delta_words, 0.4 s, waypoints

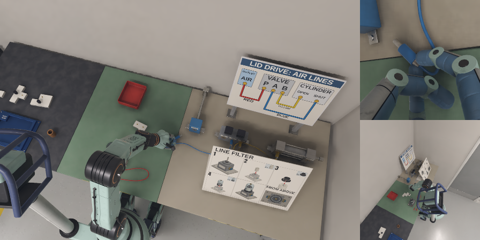R -39 1393 468, 56 78 27, -70 63 -34, 16, tips 0 29 103, 9 -2 142, -10 0 143. Base. Camera 1408, 0 92 38, 100 0 0

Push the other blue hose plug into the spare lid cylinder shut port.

R left 2 up 32 away 5 tipaway 1 ccw 3 close 3t500500500i483499490m518498490 B500500500
